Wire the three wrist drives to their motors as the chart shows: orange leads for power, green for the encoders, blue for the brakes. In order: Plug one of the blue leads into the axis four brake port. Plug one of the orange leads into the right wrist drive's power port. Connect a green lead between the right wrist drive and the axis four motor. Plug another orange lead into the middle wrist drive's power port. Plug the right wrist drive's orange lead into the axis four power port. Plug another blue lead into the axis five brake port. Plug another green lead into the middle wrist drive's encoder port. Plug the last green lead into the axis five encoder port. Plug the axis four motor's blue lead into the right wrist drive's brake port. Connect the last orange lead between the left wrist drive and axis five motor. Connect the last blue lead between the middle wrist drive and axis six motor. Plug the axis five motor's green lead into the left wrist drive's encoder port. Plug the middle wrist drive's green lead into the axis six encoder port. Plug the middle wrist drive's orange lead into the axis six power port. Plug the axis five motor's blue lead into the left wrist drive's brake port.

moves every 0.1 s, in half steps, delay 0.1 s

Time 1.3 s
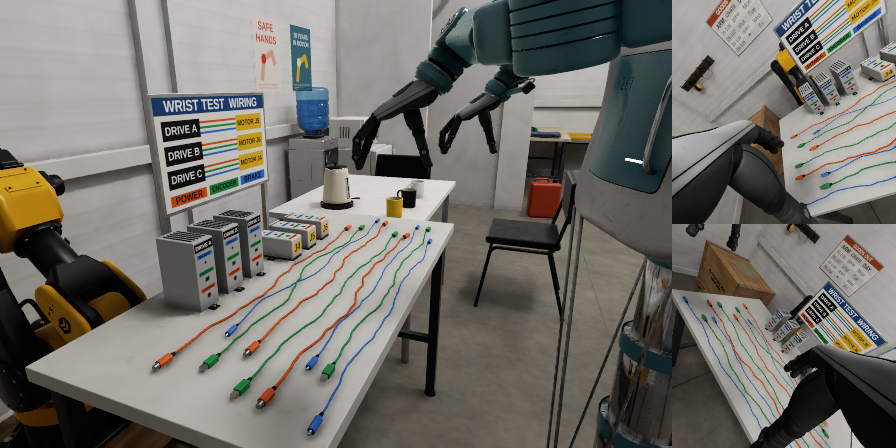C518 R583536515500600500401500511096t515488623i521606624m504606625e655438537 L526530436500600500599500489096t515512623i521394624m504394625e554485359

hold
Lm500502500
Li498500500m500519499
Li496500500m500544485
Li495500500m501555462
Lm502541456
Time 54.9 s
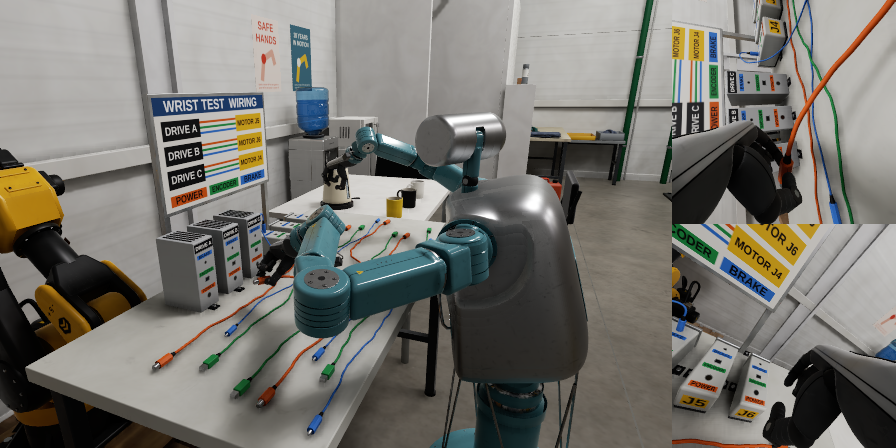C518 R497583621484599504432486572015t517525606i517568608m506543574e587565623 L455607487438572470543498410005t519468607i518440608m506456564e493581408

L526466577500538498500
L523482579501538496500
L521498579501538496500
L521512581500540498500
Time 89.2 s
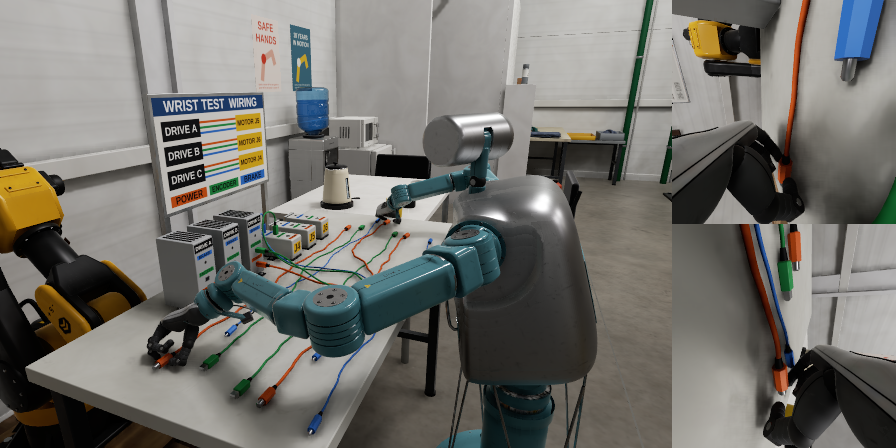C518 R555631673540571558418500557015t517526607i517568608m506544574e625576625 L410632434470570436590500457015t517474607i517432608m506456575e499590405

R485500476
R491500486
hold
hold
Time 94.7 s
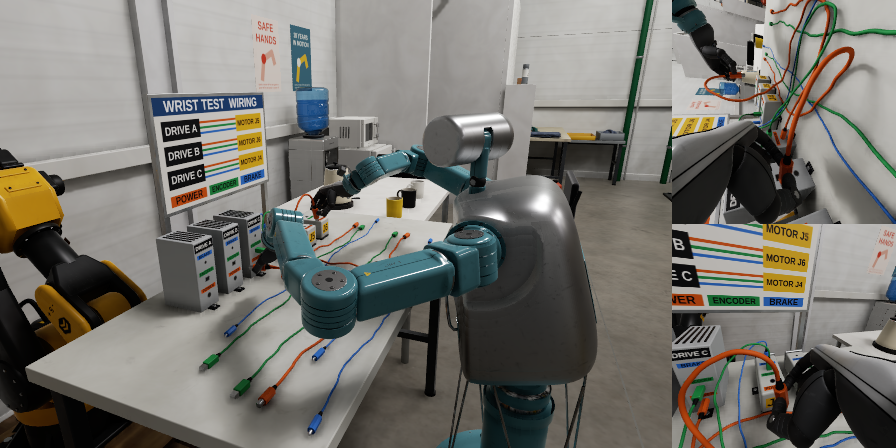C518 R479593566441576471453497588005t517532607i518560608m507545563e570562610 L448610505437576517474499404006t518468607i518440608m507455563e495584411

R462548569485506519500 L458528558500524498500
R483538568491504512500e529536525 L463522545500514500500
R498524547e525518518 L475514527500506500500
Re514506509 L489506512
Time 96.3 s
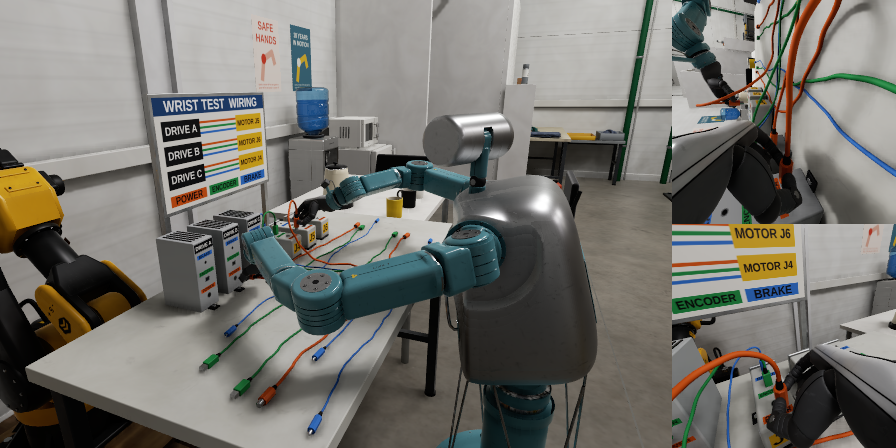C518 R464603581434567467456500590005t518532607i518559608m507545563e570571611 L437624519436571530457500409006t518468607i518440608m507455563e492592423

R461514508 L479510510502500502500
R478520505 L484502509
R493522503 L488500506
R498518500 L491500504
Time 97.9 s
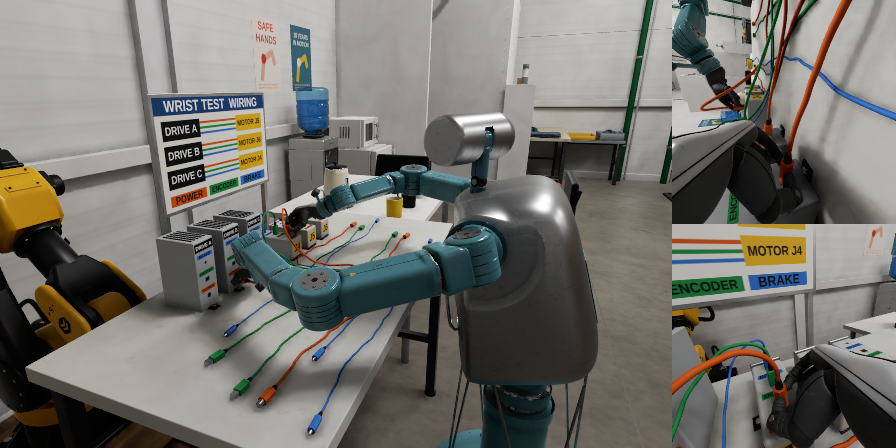C518 R459610582433567469456497590005t518532607i519560608m507545563e566575609 L431625521437571531455499411006t520468607i519440608m507455563e491593429

R498536500i506473479 L472500504t502471480i506527480
R498538500500500498500 L472500504500502500500t502471479
R498536500 L475500503500500500500
hold
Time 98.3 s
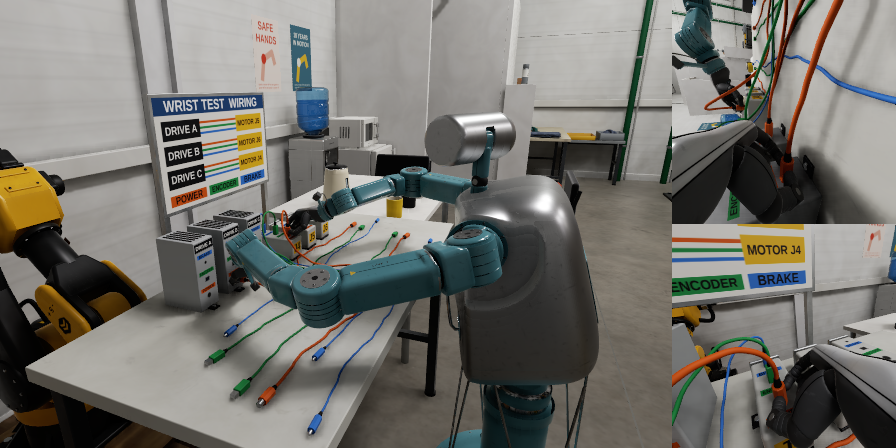C518 R459612582432566470456495590004t519533607i518560608m507545563e566576609 L430624521439572533453500412005t522467607i518440608m507455563e491593432

hold
hold
R496528499501500496500
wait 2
R498510500497500495500e500490500 L492502500502496500500
R500494500 L504500499502494500500
R500492498 L505500497
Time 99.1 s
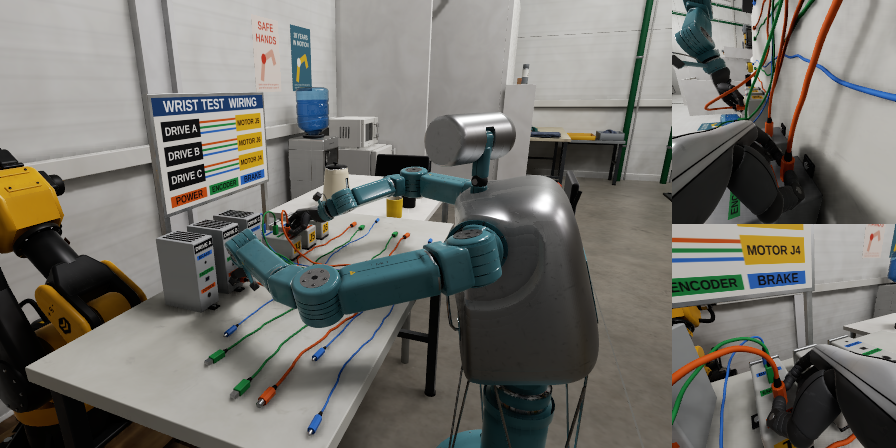C518 R459612582433567469456497590004t518533607i518560608m507545563e566575609 L430624521438571533454500411005t522467607i518440608m507455563e491593430

R500492498 L504500499
hold
hold
hold
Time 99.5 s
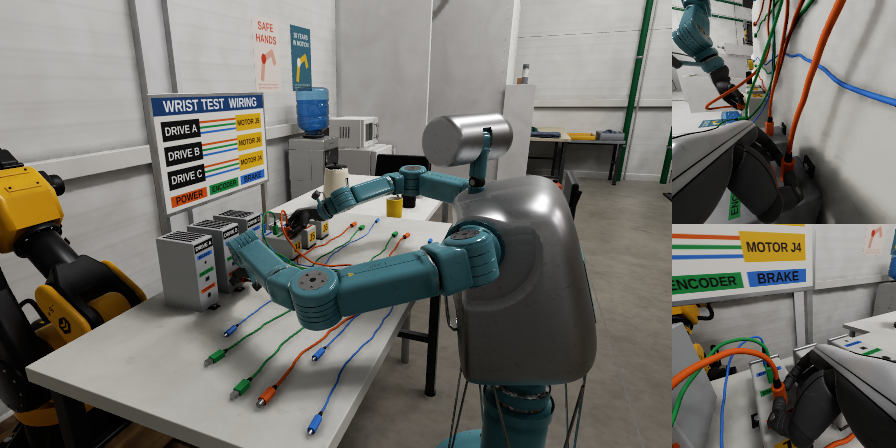C518 R459612582433568469456497590004t518533608i518560609m507545563e566575609 L430624521437571532455500411005t521467608i518440609m507455563e491593430

R500498500t502516490i504484490 L500502500t500484491i504516491
R500500500t501500500i500499500 L496502501t500500499i500501500
R500502500t500499500i500501500 Lt500501500i500499500
R502502500t500498500i500502500 L496500501t500502500i500498500
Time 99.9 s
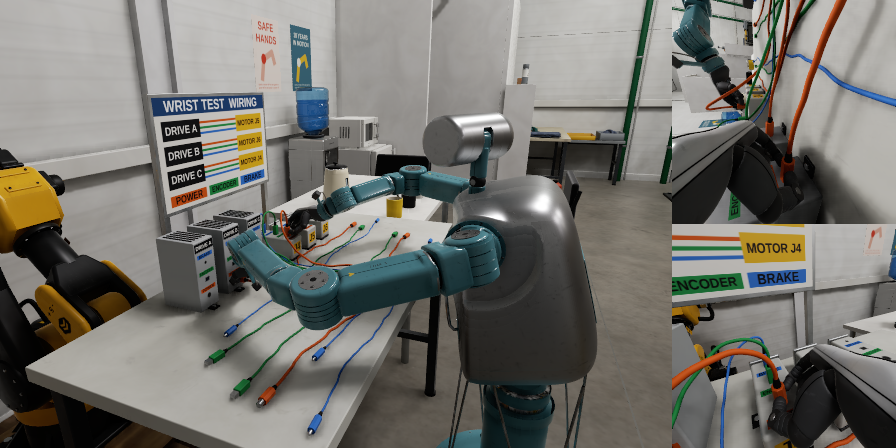C518 R459611582433567469456497590004t518533608i518560609m507545563e566575609 L430624521438571532455501411005t522468607i518440609m507455563e491593430

R506504501t500497500i500503500 L498496502t500502500i500498500
R513500505t501497500i500503500 L500488500t500503500i500497500
R524486512t500496499i499505499m500499504 L512480494t498507501i499493499m500501504
R535468518m500499507 L523472489500498500500t497504500i499494499m500501506
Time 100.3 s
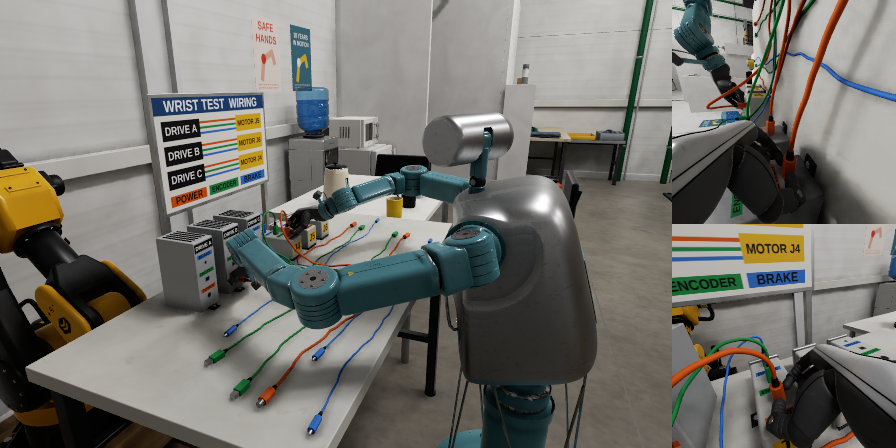C518 R461611583433567469456497590009t518529608i518563609m507545563e569574611 L430623521438571532455500411010t522471607i518437609m507455563e491592429

R554448526m500498507 L536460477500494500500t497502499m500500506
R567430531i500500499m500500506e566462535 L542450468500488500500t497499499i500499500m500500506e509464441
R569416532m500500504e567454529 L538454457500480500500t498499499m500500505
R563408528503498495500m500501503 L529464453500474500500m500501504
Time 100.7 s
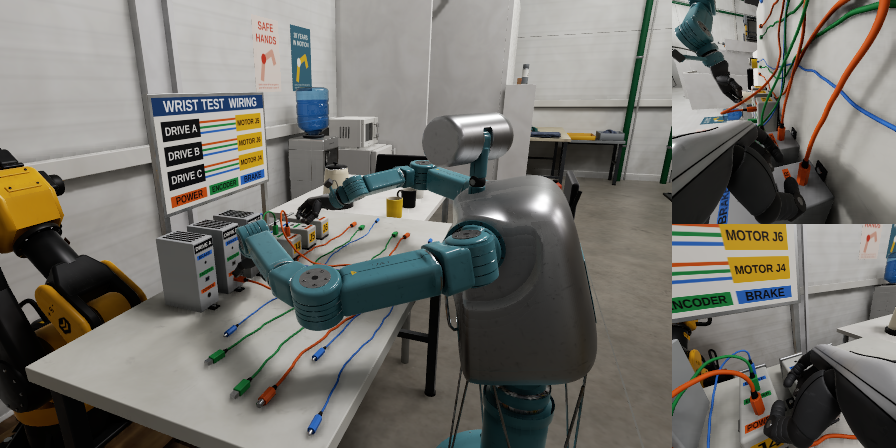C518 R473599588433567469456497590012t518527607i517566608m507543572e581567617 L437614516435571528461500408015t518474607i517432608m507456571e492586419

R555410529511494488500t500501500 L521476453500472500500
R550418532518490482500 L514480454500472500500
R547444539524488477500 L511486451500470498500
R544470549526488473500 L507488448500470498500
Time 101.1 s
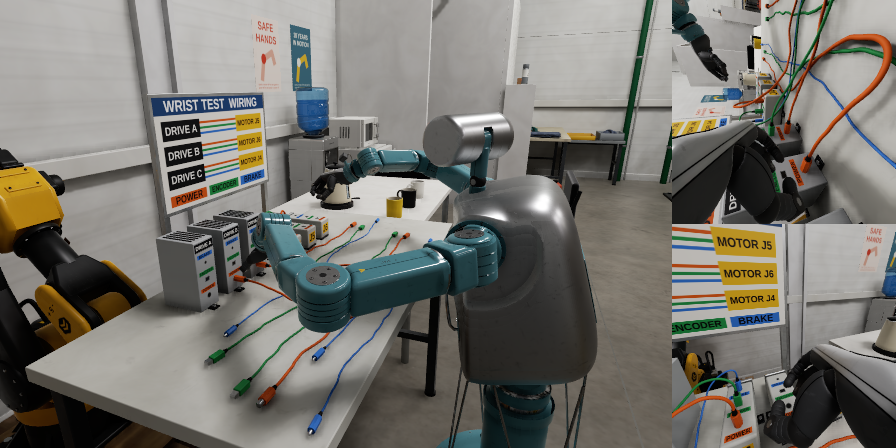C518 R484581595440576473451493587012t518528607i517566608m507544574e590559619 L441609506431571514480500402014t517474606i517432608m507457574e495583409

R544496559526488473500e534482504 L504490448500470500500
R547512566528488474500 L500492447498472500500
R548520568528488474500 L496494446498472500500
R548524570528488474500 L494496445500470500500
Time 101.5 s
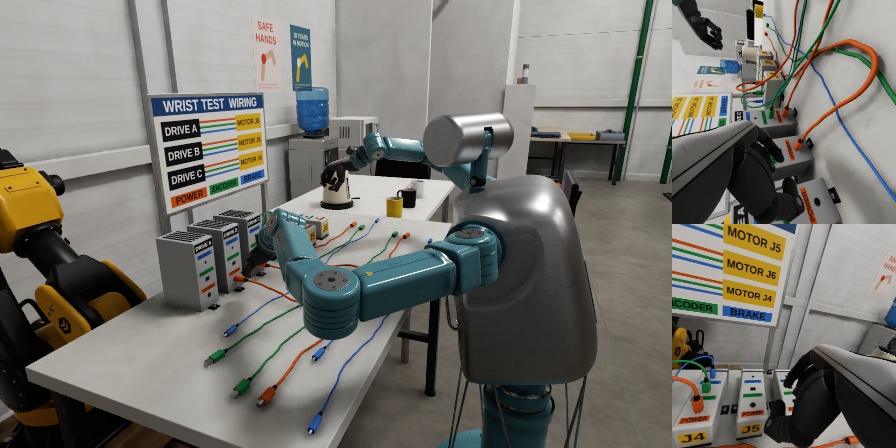C518 R495581607458589485442486580012t518528607i517566608m507544574e598558621 L442607494429571499501500400014t517474606i517432608m507457574e498582403

R547524572526486473500 L492500445500470500500
R547524572528486474500 L492500445500470500500
R548524570528488474500 L492500445500472500500
R548524570528488474500e528506504 L492500445500472500500
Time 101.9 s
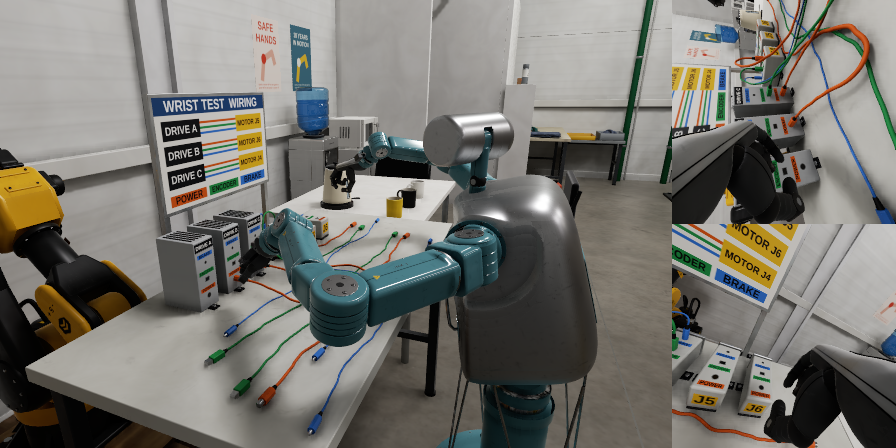C518 R505587623476597501432483571012t518528607i517566608m507544574e605560623 L440606482431571484522500403014t517474606i517432608m507457574e501582398

R550524571528488474500e528506504 L492500445500470500500
R548522570528488474500e530510505 L492498445498470500500
R548524570528488474500e528512504 L492500445498470500500
R548528568526488473500e524512503 L492504445500472500500
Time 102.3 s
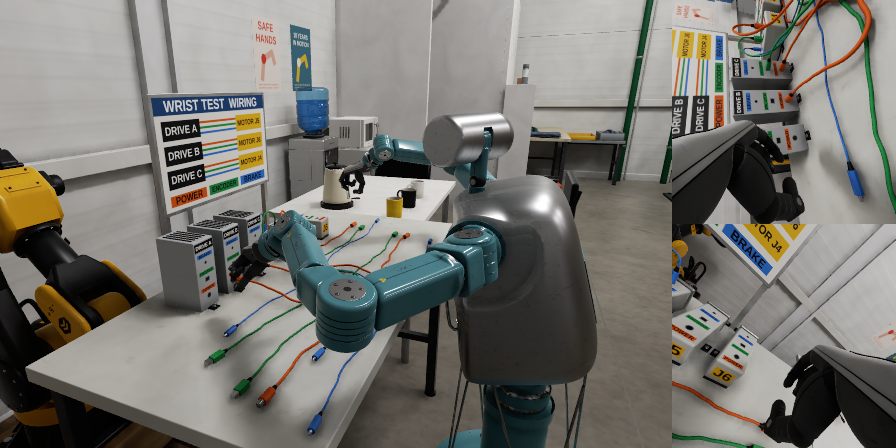C518 R516592638494598519423483561012t518528607i517566608m507544574e611562624 L439606469436571470542500409014t517474606i517432608m507457574e504581395

R546530568526488473500e524514503 L493510447500472500500
R545534565528486474500e526518504 L493512449500470500500
R541542563528486474500e524520503 L492516451500470500500
R542550559528488474500e522520503 L492518451500470500500
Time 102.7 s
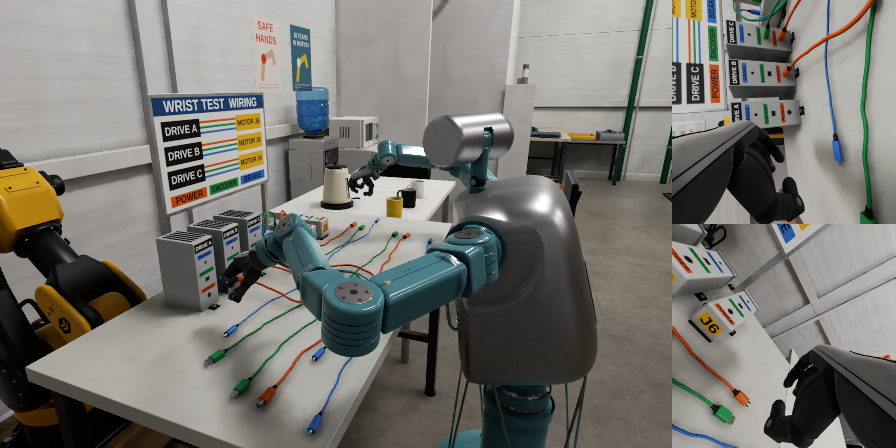C518 R527598653510592538414488550012t518528607i517566608m507544574e616566625 L437608458444571458560500420014t517474606i517432608m507457574e506582392

R541554556528488474500 L494524454498472500500
R539558556528488476500 L494530454498472500500
R542564561526488475500 L493538449500472500500
R545566563523490479500 L491542447500472500500
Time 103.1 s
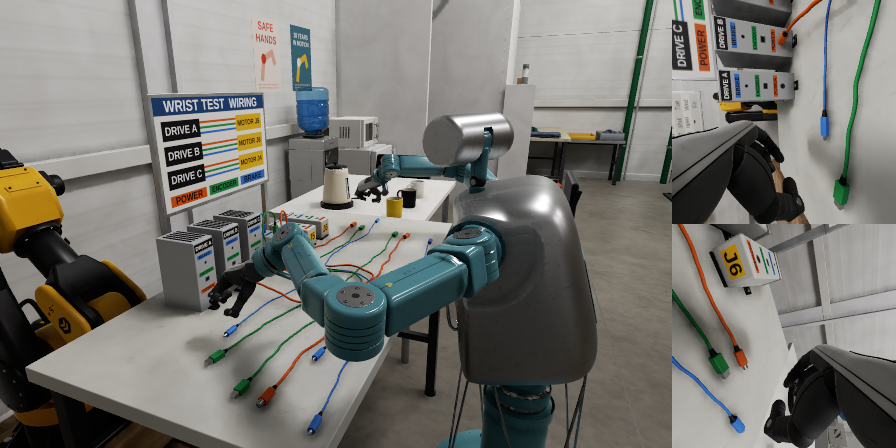C518 R535609666521579557409495541012t518528607i517566608m507544574e621571625 L436614447454571447575500434014t517474606i517432608m507457574e507584391

R541558556516492485500 L492538453500480500500
R530542541510496492500 L495530466500488500500
R516522522 L498516481
L500506492
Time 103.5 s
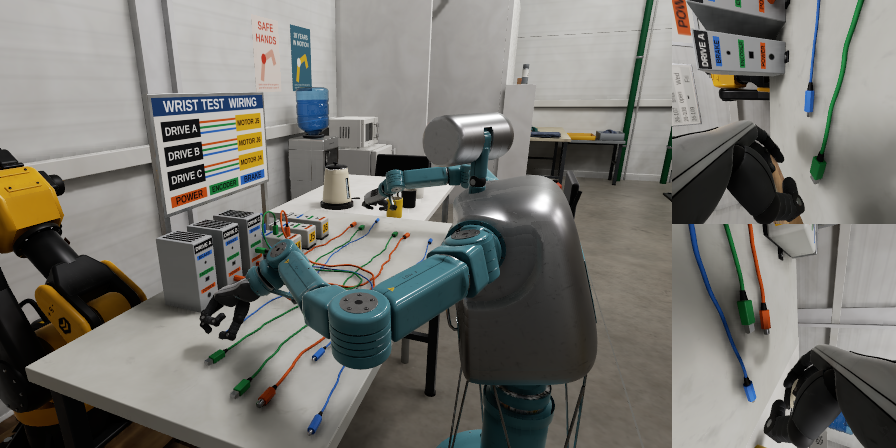C518 R543620677526570566407500536012t518528607i517566608m507544574e624574625 L435621439461571441583500445014t517474606i517432608m507457574e509585389

hold
hold
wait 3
R498500500 L498500502
hold
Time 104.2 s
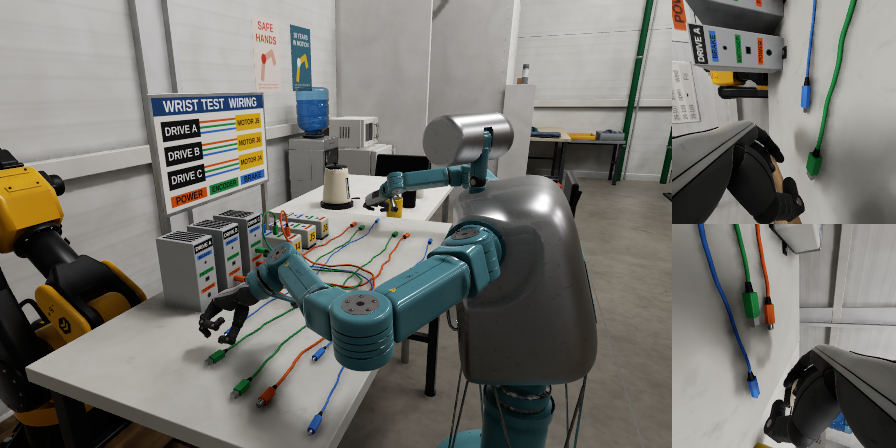C518 R543620677526570566407500536012t518528607i517566608m507544574e624574625 L435621438461571441583500444014t517474606i517432608m507457574e509585389

R498500502
hold
R500500500
hold
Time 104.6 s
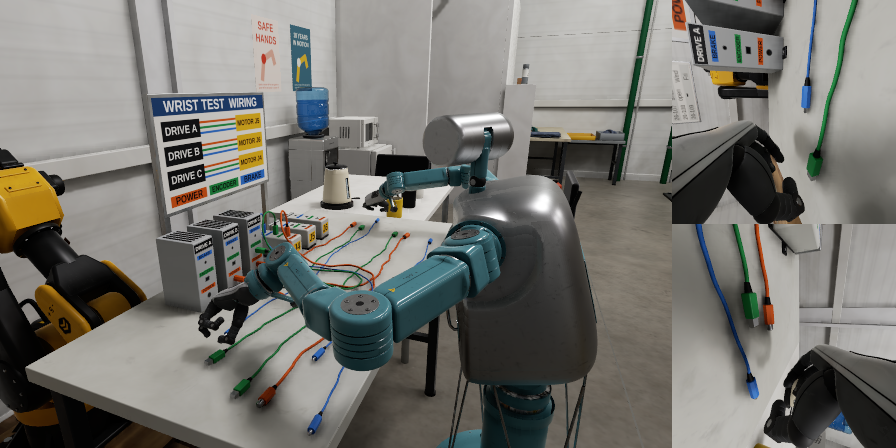C518 R543620677526570566407500536012t518528607i517566608m507544574e624574625 L435621438461571441583500444014t517474606i517432608m507457574e509585389

R500512500 L502510500
R500532502498498500500 L502530498
R500548502 L502544498e500504502
R500552502500498500500 L502550498
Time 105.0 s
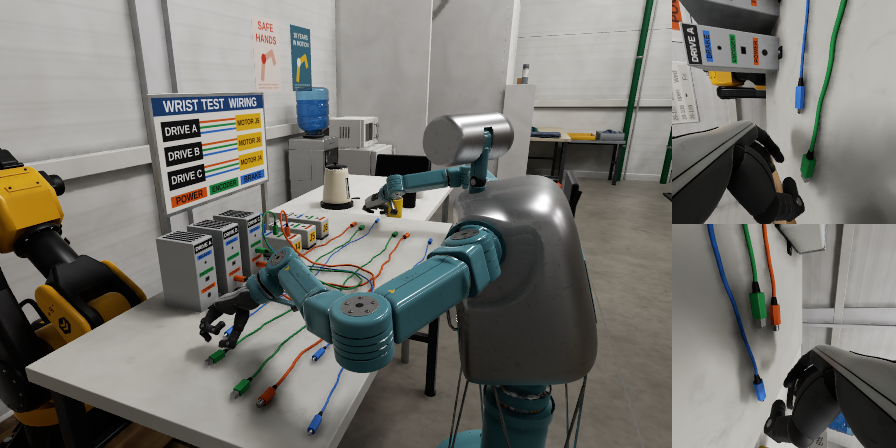C518 R543626677526571566407501536012t518528607i517566608m507544574e623575625 L436626438461571441583500445014t517474606i517432608m507457574e509586389

R500544500 L500540500
R500528500 L500528500
R500514500 L500512500
hold
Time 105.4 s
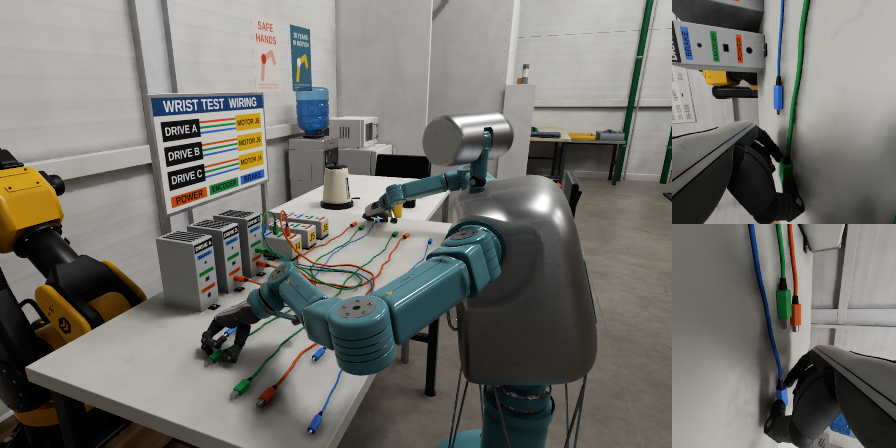C518 R543632677525571566406500535011t517528606i517566608m507544574e622577625 L436632438461571441583500445014t517474606i517432608m507457574e509587389

Li500501499
Rt500499500
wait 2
Rt501504500i501495500 Lt501496500i500505500
hold
Lt501496500
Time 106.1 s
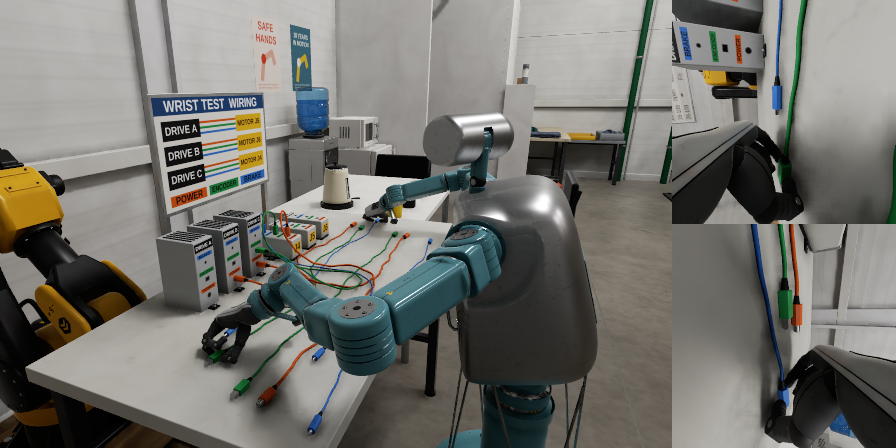C518 R543632677525571566406500535007t517530606i518563608m507544574e622577625 L436632438461571441583500444010t517471606i518436607m507457574e509587389

R500502500t500503500i500495500 Li501505500
Ri500495500 Lt501498500
Ri500495500 Lt501498500i501505500
Rt500500499i500498499 Li500500501
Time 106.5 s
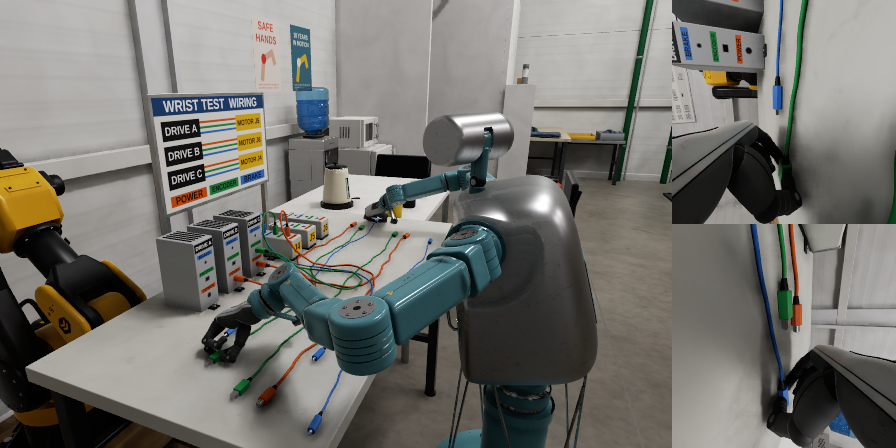C518 R543632677525571566406500535003t517533606i518559608m507544574e622577625 L436632438461571441583500444005t517469606i518440608m507457574e509587389

Rt501507496i502492495m500500498 Lt501495498i501505498m500500499
Rt502514492i503487491m500500497 Lt501489494i502511493m500500497
Rt502516491i503485490m500500497 Lt502484491i503516490
R500490500498500502500t502517491i503483490m500500497 L500494500m500500497
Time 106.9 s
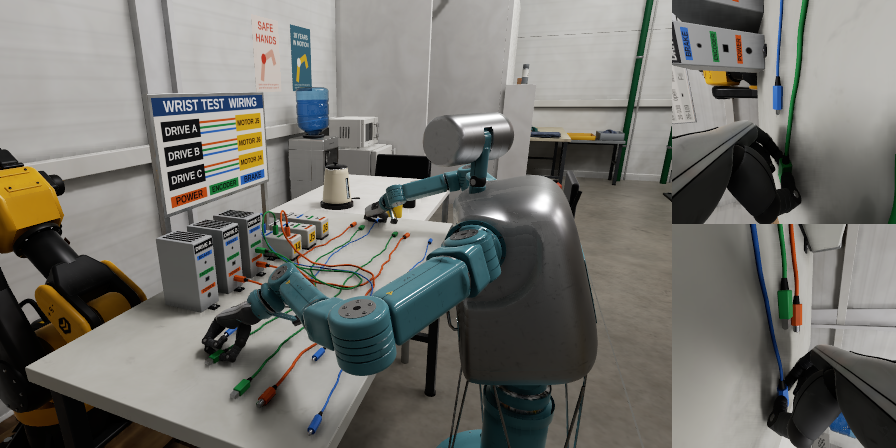C518 R543632677525571566406500535002t518534606i519558607m507544571e622577625 L436632438461571441583500444004t518467606i518440607m507457571e509587389

R500468500497502503500t502517491m500500497 L500476500498502500500t502483491i504518490m500500497
R493444486492504508500t502516492i503484491m500500497e508480500 L501454506500510500500t501484492i503516491m500500497
R482430461484508515500t501512494i501488493m500500497e502476498 L507440516500518500500t501488494i503513493m500500497
R470428440477510519500t500508496i501492495m500500497 L510438527500526498500t500493496i502509495m500500497
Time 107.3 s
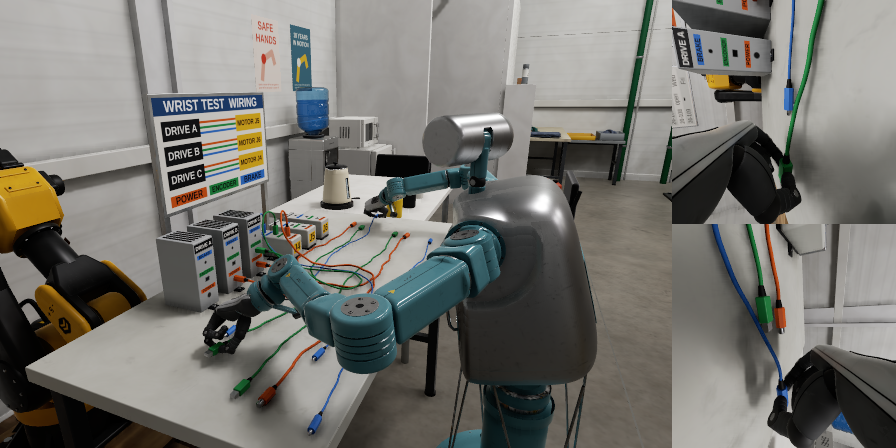C518 R541622674522576561408497538002t518534607i518558608m507544567e624574625 L436624440457571444579500439003t518467606i519441608m507457568e510585388

R463438426475512521500m500500497 L514446538500528498500m500500497
R459444419474512523500m500500497 L517454545500528498500m500500497
R457448417472512523500t501508496 L520456549500530498500
R457448417472512524500m500501498 L520456549500530498500
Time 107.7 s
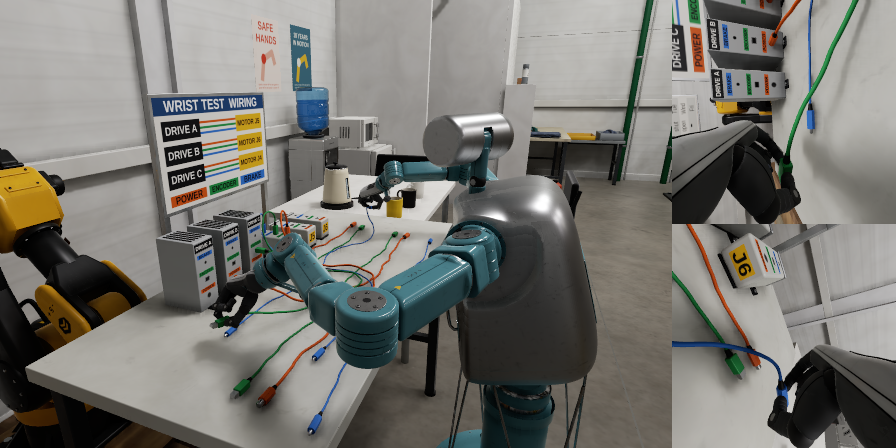C518 R533611657513589544412490547002t518534606i518558608m507544564e621570625 L439614449447572454565499424004t518467606i519440608m507457564e510582387

R457448417472512524500 L520456549500530498500m500499499
R458448415474512525500 L520458549500528498500
R460450415474512523500e472470496 L520458549500528498500e493494505
R459452417472512523500 L519460551502530498500e492486508
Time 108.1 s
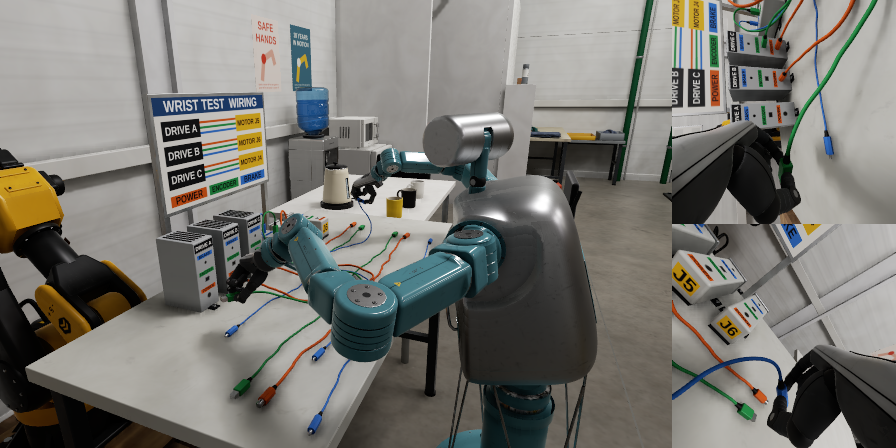C518 R523600638500597525419485557003t518533607i518558608m507545563e615566625 L443605460440572466548498412004t518467606i519441608m507456563e509580389

R457452417472512523500 L519464553500530498500
R451460415472514524500 L516472555500530498500
R445472416474512525500t500510495i502490495 L516478557500528498500
R441484417474512525500t500509495i502491495 L516482559501528496500
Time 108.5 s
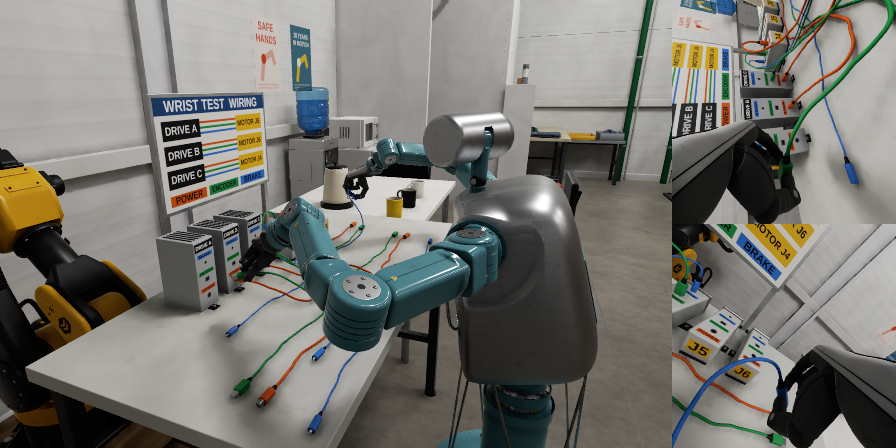C518 R513592620484599507427484567002t518533607i518558608m507545563e607560623 L447599472435573480528498404004t518467606i519441608m507456563e506578392

R438492419472512524500t500511494i502490494e447484488 L515488563501530496500
R434498420472512523500t501512493i502488492 L512494564502530498500
R432500419474512523500t502514492i503486491 L512498566502530498500
R432504427474512525500t502516491i504485490 L512500566500530498500e478496532
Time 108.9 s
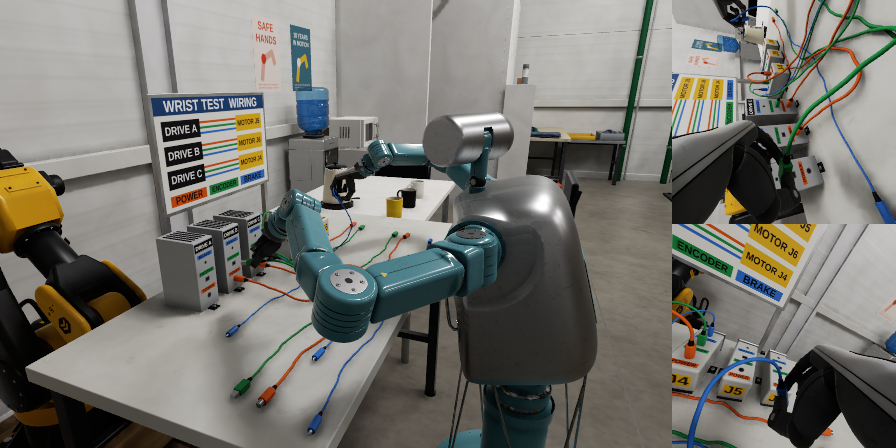C518 R499591602468594491436486576002t518534606i518558608m507545563e595558621 L449597486434575495506498400004t518467606i519441608m507456563e501578399

R429506441474512527500t502518490i504483489 L510502566500530498500
R426510465474512525500 L504502564500528498500
R420516492472512524500e457520488 L499506561502528498500
R417522522472512524500e469526493 L491510559502530498500
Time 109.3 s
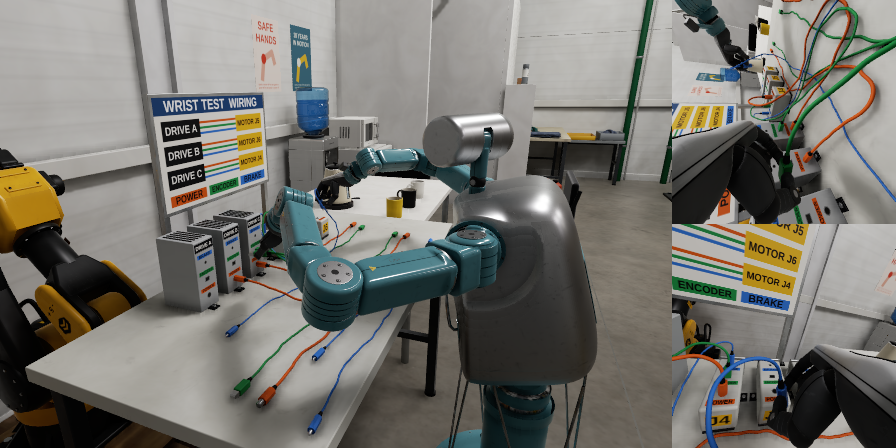C518 R480593594449582475447492584002t518534607i518558608m507545563e585561618 L450598501435575511483499401004t518467606i519441608m507456563e496578407

R416526545474512525500e472538496 L485514556500530498500t501491496i502511494m500499500
R422532563476512525500e474542496 L473520556500528498500t501492496i501510494
R430536575479512522500 L459524554500526498500t502490495i502512493
R452534575484508517500 L457524548502522500500t501488494i502513492
